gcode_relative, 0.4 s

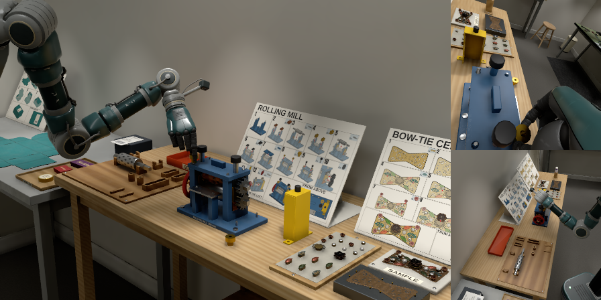R 285 -511 168, 7 -19 -98, -93 -36 0, 9, tips 15 30 124, 15 64 125, 7 44 64, -10 42 57, -21 40 52. Base. Camera -1207 -813 648, 95 13 -29, 14 -99 0

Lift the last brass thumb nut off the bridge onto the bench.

G91 G1 X-0.2 Y0.1 Z0.5 A-0.1 B-0.5 C15.6 S0.0
M100 (little) -0.4 1.0 -0.9
